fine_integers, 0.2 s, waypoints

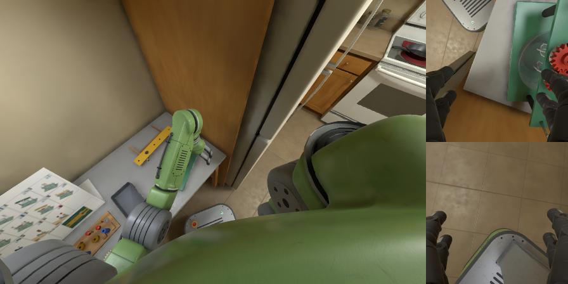R -172 -262 565, -40 -25 -88, -64 76 8, 126, tips 18 -74 147, 18 74 147, -18 74 147, -18 -74 147. L 378 -46 1055, 0 0 -100, 60 80 0, 115, tips 18 66 148, 18 -65 147, -18 -65 147, -18 65 147. Base. Head -20 60. Camera 93 -28 1661, 47 -17 -87, -34 -94 0
-17164,-26166,56494,9404,-24845,1229,12610,1842,-7385,14667,1842,7368,14672,-1842,7368,14672,-1842,-7367,14672,37844,-4618,105531,9999,29748,-13,11473,1815,6572,14769,1842,-6501,14701,-1842,-6541,14737,-1842,6525,14724,0,0,0,-3485,10482

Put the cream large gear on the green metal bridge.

-17183,-26058,56512,9374,-24925,1313,12610,1842,-7381,14668,1842,7362,14675,-1842,7362,14674,-1842,-7362,14675,37854,-4358,105545,10020,29803,67,12610,1817,7411,14645,1842,-7362,14584,-1842,-7414,14630,-1842,7423,14614,0,0,0,-3478,10477
